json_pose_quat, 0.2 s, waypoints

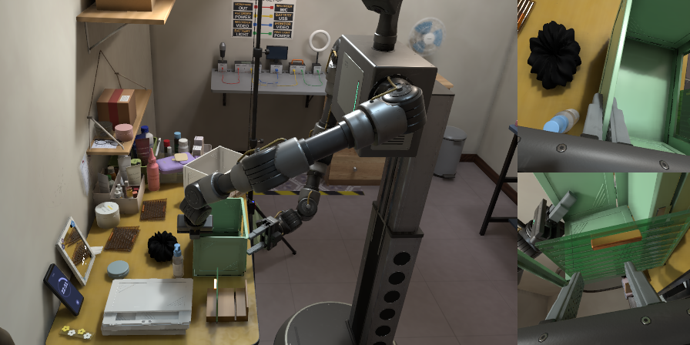R 417 60 89, 76 65 1, 1 1 -100, 55. L 606 66 135, 4 -50 -86, -100 -1 -4, 5. Base. Camera 563 1319 1091, -11 -86 -49, -99 10 5
{"right": {"position": [0.417, 0.060, 0.089], "rotation": [0.644, -0.639, 0.296, -0.299], "gripper": 0.055}, "left": {"position": [0.606, 0.066, 0.135], "rotation": [0.169, 0.682, -0.683, 0.198], "gripper": 0.005}, "base": [0.000, 0.000, 0.000]}

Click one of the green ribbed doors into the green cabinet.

{"right": {"position": [0.434, 0.059, 0.090], "rotation": [0.641, -0.637, 0.303, -0.303], "gripper": 0.056}, "left": {"position": [0.591, 0.064, 0.129], "rotation": [0.183, 0.682, -0.683, 0.185], "gripper": 0.000}}
